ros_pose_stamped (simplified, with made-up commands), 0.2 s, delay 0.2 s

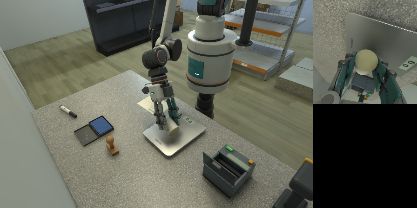R 637 308 78, 19 49 -85, -98 2 -20, 48. Camera 1007 738 625, -47 -63 -62, -77 63 -7
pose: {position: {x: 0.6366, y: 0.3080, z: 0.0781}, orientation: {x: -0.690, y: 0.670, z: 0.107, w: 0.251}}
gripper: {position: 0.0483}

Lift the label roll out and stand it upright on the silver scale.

pose: {position: {x: 0.6361, y: 0.3106, z: 0.0846}, orientation: {x: -0.768, y: 0.605, z: 0.018, w: 0.209}}
gripper: {position: 0.0390}
